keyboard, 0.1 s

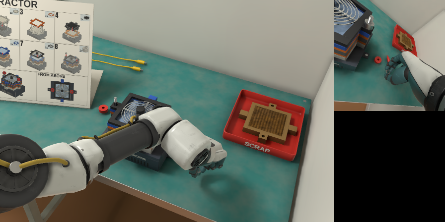R 113 691 528, 0 100 0, 57 0 82, 8, tips 15 36 124, 24 59 125, 6 59 125, -10 40 62, -21 40 56. Base. Camera 733, 4 69 73, 100 -6 0

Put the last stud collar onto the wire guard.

> a9 r19 w11 x8
